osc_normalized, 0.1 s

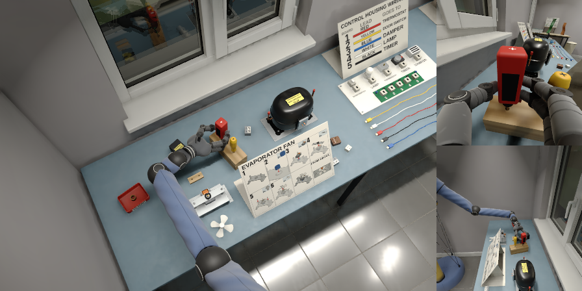R 359 -1127 153, -63 -70 -35, -75 67 1, 37, tips 0 -30 177, 15 30 178, -15 30 178. Base. Camera 272 -321 1642, 6 -44 -89, -100 -4 -4

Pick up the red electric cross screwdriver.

[0.000, 0.000, 0.000, 0.000, 0.000, 0.000, 0.73, 0.000, 0.026, -0.017, 0.000, -0.023, -0.011, 0.000, -0.020, -0.008, 0.000, 0.000, 0.000]
